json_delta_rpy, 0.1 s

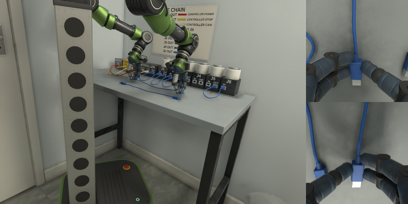R 337 -91 851, 7 -2 -100, 84 54 5, 9, tips 0 -13 144, 12 12 146, -12 13 147. L 183 195 852, -3 4 -100, -85 -52 0, 9, tips 0 13 144, 12 -12 146, -12 -14 146. Base. Camera -99 -835 1062, 36 88 -32, 93 -35 8

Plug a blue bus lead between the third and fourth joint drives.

{"right": {"position": {"x": 8.1, "y": -4.0, "z": 11.8}, "rotation": {"roll": 0.5, "pitch": -1.9, "yaw": 2.9}, "grip": 0.00, "thumb": {"thumb_x": 0.0, "thumb_y": 1.0, "thumb_z": 0.0}, "index": {"index_x": 0.0, "index_y": -1.0, "index_z": 0.0}}, "left": {"position": {"x": 12.7, "y": -7.4, "z": 11.7}, "rotation": {"roll": 0.1, "pitch": -1.0, "yaw": -4.8}, "grip": 0.00}}
